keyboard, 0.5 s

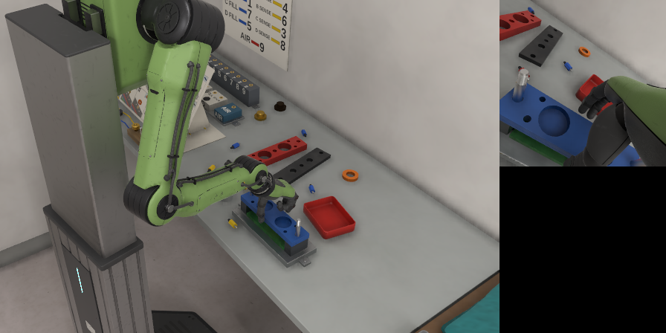R 87 1009 1142, -3 100 4, 81 0 58, 67, tips 15 5 125, 24 87 125, 7 88 125, -10 40 64. Base. Camera 1085, 1 60 80, 100 -2 0

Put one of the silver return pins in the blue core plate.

> r14 x1
